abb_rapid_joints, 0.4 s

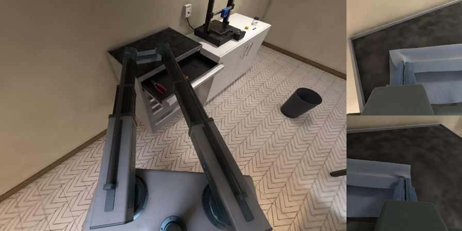R joints -20 212 216 -2 -32 1, 1023 175 158, 81 27 -53, 33 -94 2, 2. L joints 10 145 182 -13 -33 16, 958 366 157, 80 27 -53, 32 -95 0, 2. Torso joints 647. Camera 33 5 734, 56 3 -83, 6 -100 0
T_ROB_R: MoveAbsJ [-19.8,212.1,215.8,-2.1,-31.8,1.1], vmax, fine, tool0;
T_ROB_R: g_MoveTo 1.9;
T_ROB_L: MoveAbsJ [10.3,145.1,181.7,-13.1,-32.8,15.7], vmax, fine, tool0;
T_ROB_L: g_MoveTo 1.9;
Set_torso [647.4];

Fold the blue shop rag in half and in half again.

T_ROB_R: MoveAbsJ [-19.7,208.6,212.3,-2.4,-33.1,1.5], vmax, fine, tool0;
T_ROB_R: g_MoveTo 2.7;
T_ROB_L: MoveAbsJ [10.4,141.6,178.1,-12.8,-34.2,15.1], vmax, fine, tool0;
T_ROB_L: g_MoveTo 3.7;
